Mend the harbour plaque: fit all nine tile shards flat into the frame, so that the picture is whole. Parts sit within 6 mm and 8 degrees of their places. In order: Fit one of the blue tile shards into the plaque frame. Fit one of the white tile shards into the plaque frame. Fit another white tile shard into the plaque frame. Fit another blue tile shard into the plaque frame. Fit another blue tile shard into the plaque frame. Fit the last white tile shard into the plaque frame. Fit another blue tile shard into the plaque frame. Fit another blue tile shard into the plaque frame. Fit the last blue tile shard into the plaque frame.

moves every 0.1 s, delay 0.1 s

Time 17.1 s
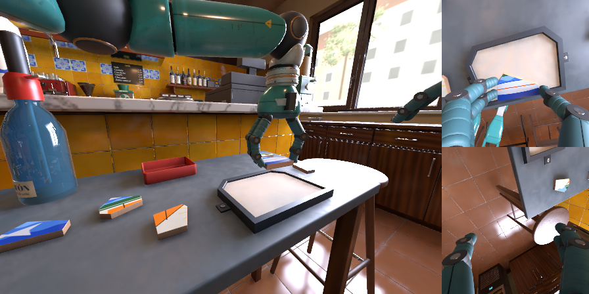C513 R597508309516590539478464591126t500425646i512574647m488574647e639472234 L530522329501600500598499520066t500547646i512464647m488464647e460468303

hold
L501503491501498499500
L503508482502497499500
L505514477502497499500
L506517476501497500500
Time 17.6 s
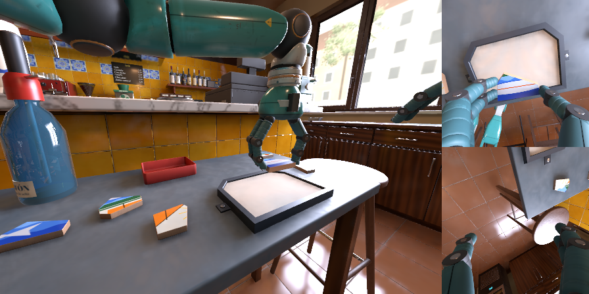C513 R597508309516590539478464591126t500425646i512574647m488574647e638472234 L530524326501600501598499522066t500547646i512464647m488464647e459469303

L504519483499497501500
L502517492498498501500
L500511498498499501500
hold
hold
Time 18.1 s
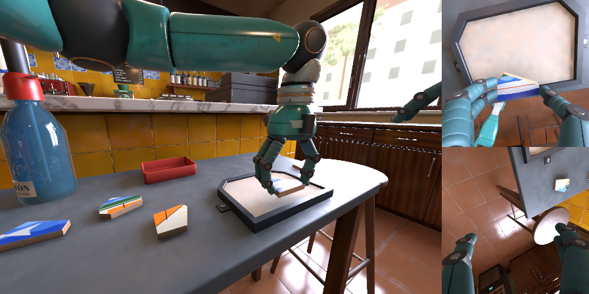C513 R597508309516590539478464591126t500425646i512574647m488574647e638472234 L532532318500600500597500526066t500547646i512464647m488464647e459474303

hold
L500500500
L500502500
L500505500
L500505499
L500505499
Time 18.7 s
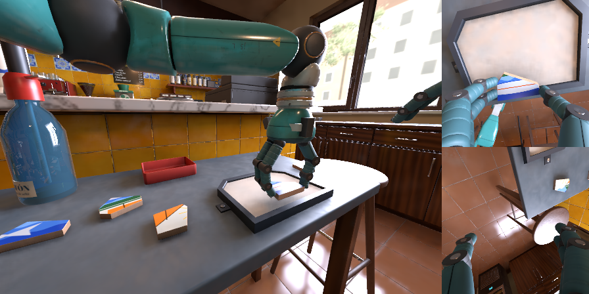C513 R597508309516590539478464591126t500425646i512574647m488574647e638472234 L532534318500600500597500526066t500547646i512464647m488464647e460474303

L500505500
L500505500
L500505500
L500505500
L500505500
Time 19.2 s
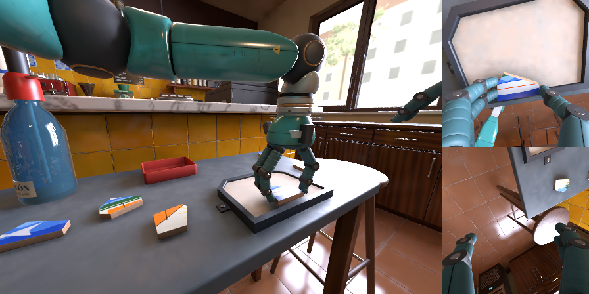C513 R597508309516590539478464591126t500425646i512574647m488574647e638472234 L532536318500600500597500526066t500547646i512464647m488464647e460476303

L500505500
L500505500
L500505500
L500500500
hold
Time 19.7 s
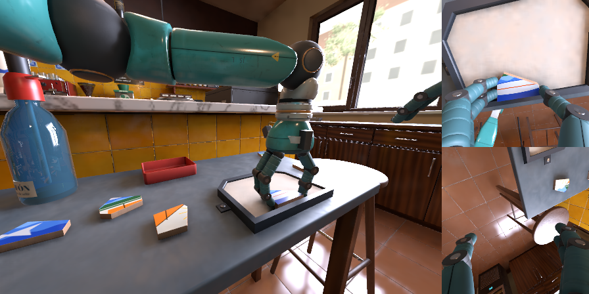C513 R597508309516590539478464591126t500425646i512574647m488574647e639472234 L532538318500600500596500526066t500547646i512464647m488464647e460477303

hold
hold
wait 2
Lt500491499i500506499m500508499
Lt500497500i500502500m500503500
Lt500501500i500499500m500499500
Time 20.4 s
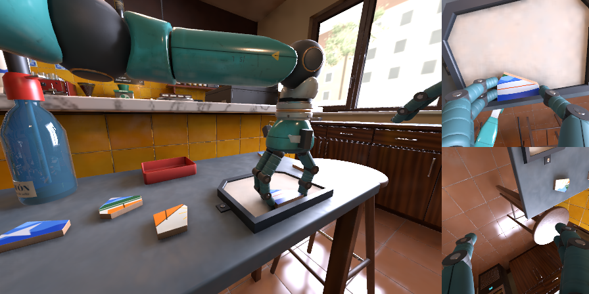C513 R597508309516590539478464591126t500425646i512574647m488574647e638472234 L532538318500600500597500526066t500547645i512464647m488464647e459477303

Lt500502500i500498500m500498500
L500500499t500503500i500497500m500497500
Lt500503500i500497500m500497500
hold
Lt500503500
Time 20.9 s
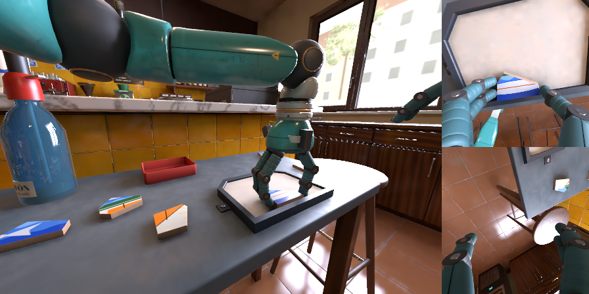C513 R597508309516590539478464591126t500425646i512574647m488574647e639472234 L532538318500600500596500526072t500550646i512460647m488460647e459477303

Lt500503500
hold
Lt500504500
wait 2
L501484499501499498500
L500467499503497496500t500505500i500496500m500496500
L499456500507493493500t500502500i500493500m500493500
L498454499509489489500t500497500
L497450499511486485500t500494500
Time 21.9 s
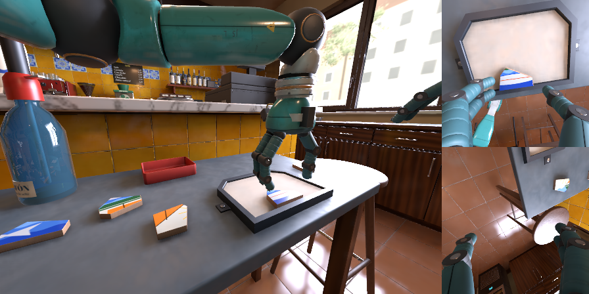C513 R597508309516590539478464591126t500425646i512574647m488574647e638472234 L532526318505600506595493532081t500555646i512457647m488457647e455471304

L494446498511485483500
L488446496510485483500
L482448493509485485500
L473453491504485490500
L464460490498485495500
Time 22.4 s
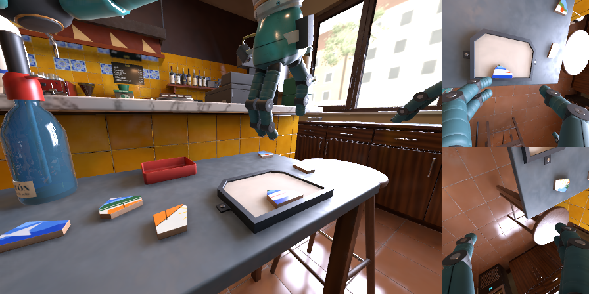C513 R597508309516590539478464591126t500425646i512574647m488574647e639472234 L527498317528591529576460551079t500549646i512453647m488453647e438460305

L456470489495485497500
L452479486495485499500
L448488485495484500500
L447494485496484500500
L446499485496485500500
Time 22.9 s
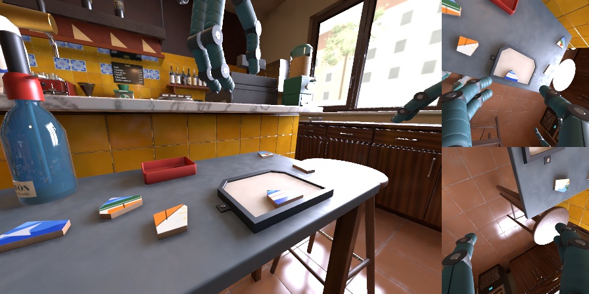C513 R597508309516590539478464591126t500425646i512574647m488574647e638472234 L503483310525591532556459572079t500549646i512453647m488453647e419452301

L446500485496485500500
L446501485494484502500e456493475
L446500485491484504500e460494474
L447500485487484505500e465496474
L446501486485484505500
